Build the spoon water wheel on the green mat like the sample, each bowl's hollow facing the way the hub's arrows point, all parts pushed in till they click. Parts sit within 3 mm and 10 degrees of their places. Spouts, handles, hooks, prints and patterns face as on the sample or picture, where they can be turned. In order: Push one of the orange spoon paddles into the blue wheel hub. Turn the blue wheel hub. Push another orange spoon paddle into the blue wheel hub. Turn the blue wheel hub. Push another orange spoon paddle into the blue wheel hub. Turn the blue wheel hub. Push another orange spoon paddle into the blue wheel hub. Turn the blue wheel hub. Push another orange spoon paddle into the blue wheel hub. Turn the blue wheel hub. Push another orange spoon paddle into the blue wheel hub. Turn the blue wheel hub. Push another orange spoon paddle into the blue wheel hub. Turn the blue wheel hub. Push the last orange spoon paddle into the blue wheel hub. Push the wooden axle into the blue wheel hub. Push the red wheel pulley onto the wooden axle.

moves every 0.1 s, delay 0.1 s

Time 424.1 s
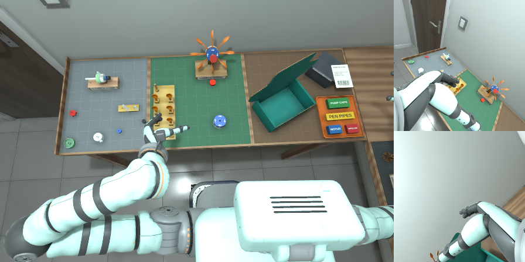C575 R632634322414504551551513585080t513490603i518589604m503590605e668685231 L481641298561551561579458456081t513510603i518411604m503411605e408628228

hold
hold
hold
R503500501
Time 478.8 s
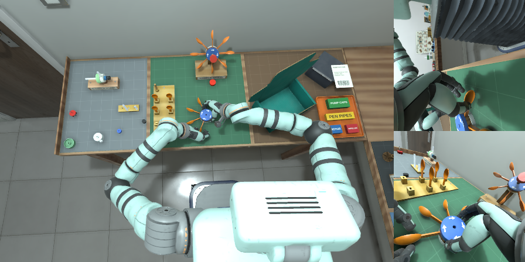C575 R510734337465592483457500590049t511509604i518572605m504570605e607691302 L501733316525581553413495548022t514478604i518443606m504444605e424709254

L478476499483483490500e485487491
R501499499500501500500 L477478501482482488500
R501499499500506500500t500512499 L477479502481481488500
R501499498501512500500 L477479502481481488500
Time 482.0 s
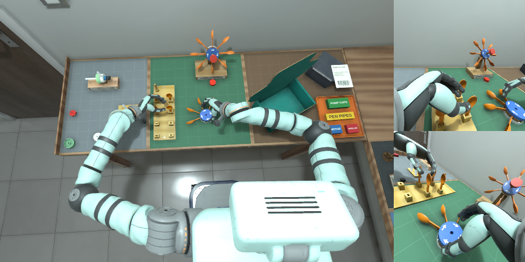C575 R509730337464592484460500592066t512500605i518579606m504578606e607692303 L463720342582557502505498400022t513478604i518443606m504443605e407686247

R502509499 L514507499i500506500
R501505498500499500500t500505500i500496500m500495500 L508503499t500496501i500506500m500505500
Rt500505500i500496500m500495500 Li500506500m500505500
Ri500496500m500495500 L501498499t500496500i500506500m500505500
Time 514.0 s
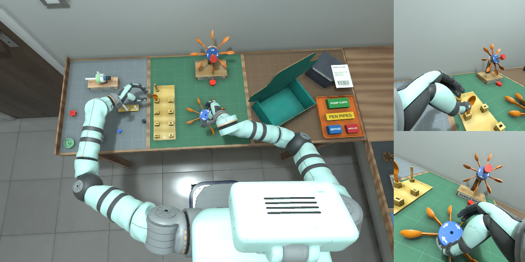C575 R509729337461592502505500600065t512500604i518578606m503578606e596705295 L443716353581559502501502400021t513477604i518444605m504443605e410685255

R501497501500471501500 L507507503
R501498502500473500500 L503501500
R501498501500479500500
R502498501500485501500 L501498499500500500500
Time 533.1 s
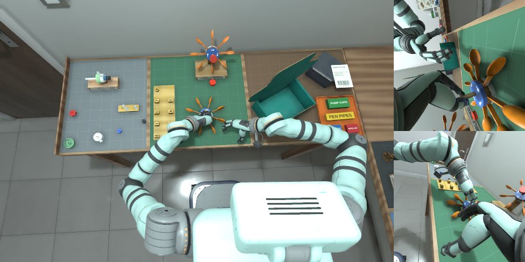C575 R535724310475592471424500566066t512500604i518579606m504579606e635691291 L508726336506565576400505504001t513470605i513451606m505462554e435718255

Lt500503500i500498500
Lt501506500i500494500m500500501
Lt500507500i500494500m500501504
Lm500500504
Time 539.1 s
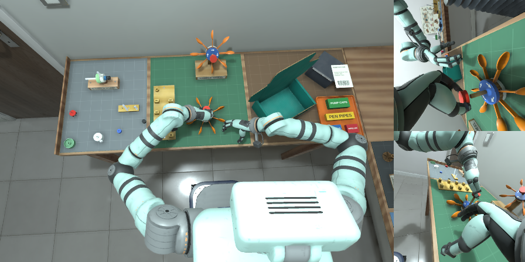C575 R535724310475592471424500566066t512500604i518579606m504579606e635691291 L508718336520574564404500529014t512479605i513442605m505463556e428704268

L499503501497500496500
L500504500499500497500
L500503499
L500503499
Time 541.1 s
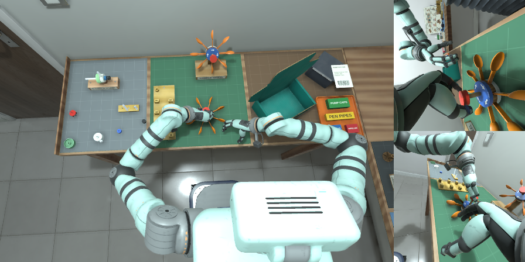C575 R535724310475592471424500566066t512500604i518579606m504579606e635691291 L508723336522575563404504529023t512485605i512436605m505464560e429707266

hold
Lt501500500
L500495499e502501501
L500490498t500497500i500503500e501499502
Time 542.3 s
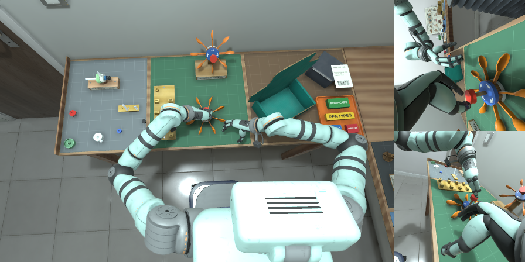C575 R535724310475592471424500566066t512500604i518579606m504579606e635691291 L507718336522575563404504529008t513476605i513447606m505464562e428705266

Lt500495500
Lt500498499i500503499
L500500499t500494498i501507498m500500499
Lt500499500i500501500m500500501
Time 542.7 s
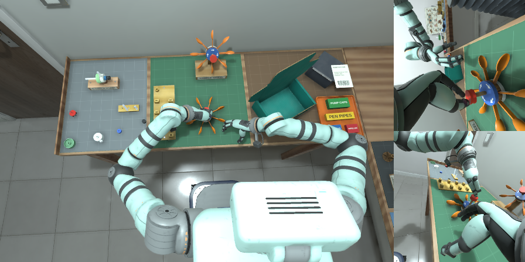C575 R535724310475592471424500566066t512500604i518579606m504579606e635691291 L507719336522575563404504529000t513471604i514453605m505464562e428705266

L500501499t500496499i500504499m500500499
L501502499t501495499i501504499m500500497
L501502499t500500501i500497501m500500501
L500504499
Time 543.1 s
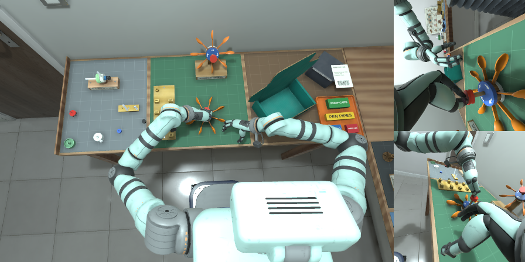C575 R535724310475592471424500566066t512500604i518579606m504579606e635691291 L507719336523575563405504529000t513467603i514457604m505463560e429706266

L500506499t500503501i499495501m500500502
L500507500i499495501
L500509501t502504501i499494501
L500509501
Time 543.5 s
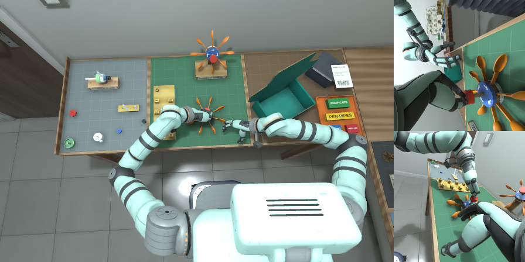C575 R535724310475592471424500566066t512500604i518579606m504579606e635691291 L507720335523574563405504529000t511467604i514455605m505464562e429707265

L500510500t503504501i499494501
Li499494502
Lt504505502i499494502
L499509502t504502501i499495501
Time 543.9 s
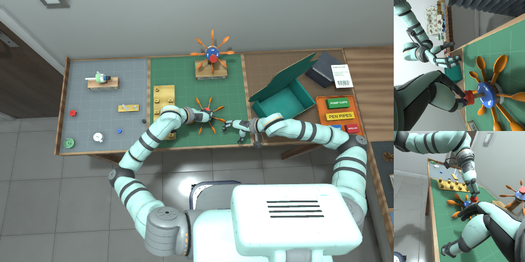C575 R535724310475592471424500566066t512500604i518579606m504579606e635691291 L507720335523574564405505529000t510468604i513452605m505464562e429707265

Lt504496499i501504499m500500499
R500498501t500495500i500505500m500505500 L499508502t503495498i501506498m500500497
R500496500t500490499i500510499m500511500 L500504502t503494498i501507498
R500494500t500490499 L499501501i501507498m500500497
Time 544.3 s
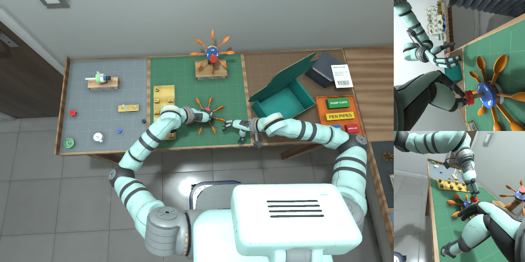C575 R535724310475592471424500566071t512498604i518582606m504581606e635691291 L507720335523574563405505530000t511466603i513452605m505463561e429707265

R500491500 L499497500m500500497
R499489499 L499493499t501501501i500502500m500500498
R499488498 L498488496t500518504i499485503m500500501
R500486498 L497485492t500538503i498465502m500501503
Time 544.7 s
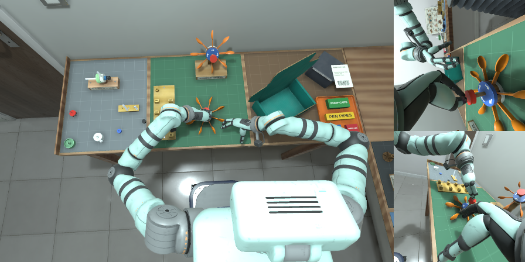C575 R535721310475592471424500566080t512490603i518589604m504589606e635689292 L507719335523575563405504529000t512465603i514454605m505463558e428706266

R501484498 L497484488t500543499i498459498m500500504
R501484499 L496484485i500470496m500500503
R500484499 L494486483
R500485499 L493487482
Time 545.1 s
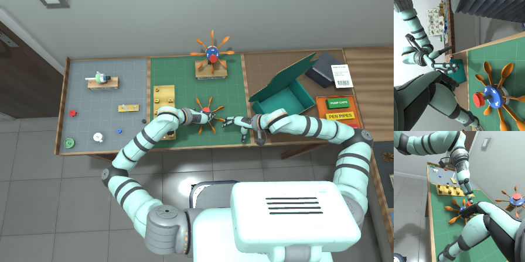C575 R535714310475592471424500566080t512490603i518589604m504589606e636685293 L505712330522575563404504529054t513506604i512416605m505464562e424702265

R500487500 L494488481e491495491
R500489499 L495489482e492496491
R500490499 L495491485t500501500e492495493
R501492499 L496492489e494496495
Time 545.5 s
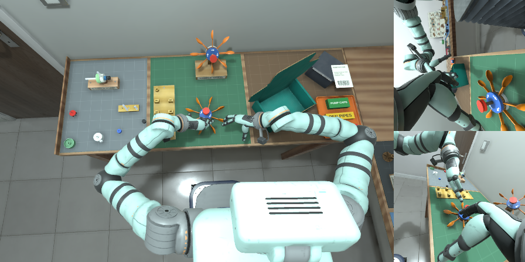C575 R535709310475592471424500566080t512490603i518589604m504589606e636681295 L502707322522574563404504529058t513510603i513415605m505464562e419699260

R501494499 L498494492
R500495499 L499495494
R500497499
hold
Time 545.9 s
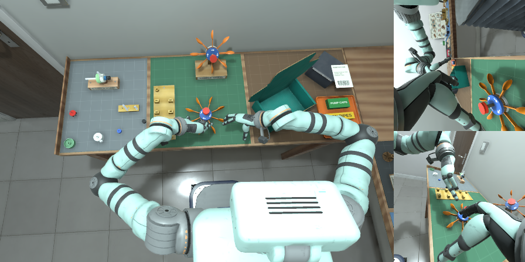C575 R535707310475592471424500566080t512490603i518589604m504589606e636679296 L501705319522575563404504529059t512511603i513415605m505464562e417697258

hold
hold
hold
hold
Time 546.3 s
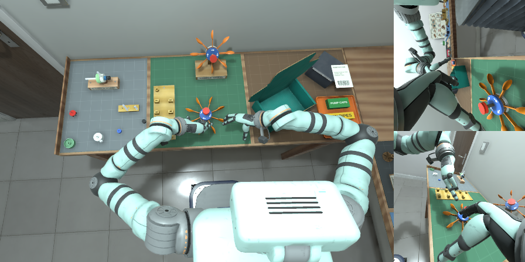C575 R535707310475592471424500566080t512490603i518589604m504589606e636679296 L501705319522575563405504529059t512511603i513415605m505464562e417697258

hold
hold
hold
hold
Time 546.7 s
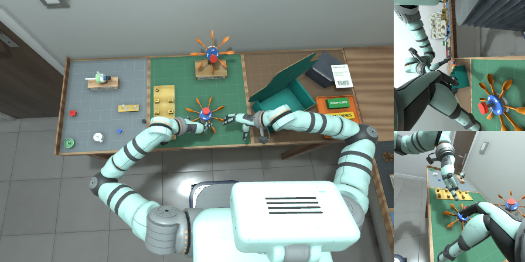C575 R535707310475592471424500566080t512490603i518589604m504589606e636679296 L501705319522575563405504529059t512511603i513415605m505464562e417697258

done
